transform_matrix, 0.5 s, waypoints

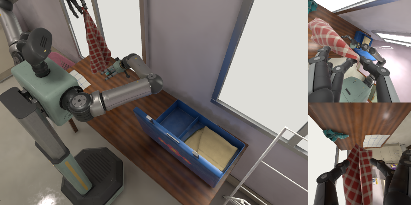R 507 70 313, -2 71 -70, -100 -2 1, 50, tips 0 -34 145, 23 101 131, 0 33 146, -23 99 133. L 504 240 705, 22 -68 -70, 21 -67 71, 0, tips 0 8 145, 23 -77 146, 0 -7 148, -23 -78 145. Base. Camera -183 -886 1452, 45 39 -80, 65 -76 0
right matrix: 0.007 -1.000 -0.017 0.507 -0.703 -0.017 0.711 0.070 -0.711 0.007 -0.703 0.313; gripper: 0.050; thumb: 0.000 -0.034 0.145; index: 0.023 0.101 0.131; middle: 0.000 0.033 0.146; ring: -0.023 0.099 0.133
left matrix: 0.952 0.214 0.221 0.504 0.307 -0.666 -0.680 0.240 0.002 0.715 -0.699 0.705; gripper: 0.000; thumb: 0.000 0.008 0.145; index: 0.023 -0.077 0.146; middle: 0.000 -0.007 0.148; ring: -0.023 -0.078 0.145
base: 0.000 0.000 0.000

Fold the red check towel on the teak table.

right matrix: 0.034 -0.999 -0.038 0.513 -0.681 -0.052 0.730 0.108 -0.731 0.001 -0.682 0.294; gripper: 0.033; thumb: 0.000 -0.029 0.145; index: 0.023 0.103 0.129; middle: 0.000 0.028 0.146; ring: -0.023 0.103 0.129
left matrix: 0.952 0.213 0.221 0.504 0.307 -0.666 -0.680 0.240 0.002 0.715 -0.699 0.705; thumb: 0.000 -0.007 0.138; middle: 0.000 0.017 0.135
